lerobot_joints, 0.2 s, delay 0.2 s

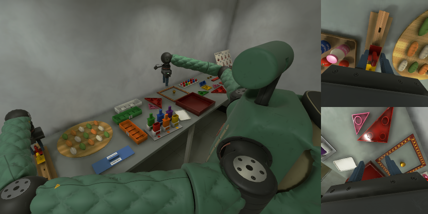R joints 73 77 -60 110 91 -103 -11, 662 -539 1001, 0 0 -100, 68 -73 0, 60. L joints 91 36 -95 63 -87 86 5, 1001 342 880, 0 0 -100, -36 -93 0, 32. Torso joints 576. Base. Camera 180 552 1515, 36 -76 -54, -90 -44 2
{"right_j1.pos": 72.6, "right_j2.pos": 77.3, "right_j3.pos": -59.9, "right_j4.pos": 110.2, "right_j5.pos": 90.7, "right_j6.pos": -103.0, "right_j7.pos": -11.0, "right_grip.pos": 54, "left_j1.pos": 90.9, "left_j2.pos": 36.2, "left_j3.pos": -95.4, "left_j4.pos": 62.7, "left_j5.pos": -87.4, "left_j6.pos": 85.6, "left_j7.pos": 5.4, "left_grip.pos": 29, "t1.pos": 576.3, "forward.pos": 0.0, "left.pos": 0.0, "turn_left.pos": 0.0}

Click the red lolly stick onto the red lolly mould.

{"right_j1.pos": 72.6, "right_j2.pos": 77.2, "right_j3.pos": -59.9, "right_j4.pos": 110.2, "right_j5.pos": 90.7, "right_j6.pos": -103.0, "right_j7.pos": -11.0, "right_grip.pos": 54, "left_j1.pos": 90.9, "left_j2.pos": 36.2, "left_j3.pos": -95.4, "left_j4.pos": 62.7, "left_j5.pos": -87.4, "left_j6.pos": 85.6, "left_j7.pos": 5.3, "left_grip.pos": 7, "t1.pos": 576.3, "forward.pos": 0.0, "left.pos": -0.2, "turn_left.pos": 0.0}
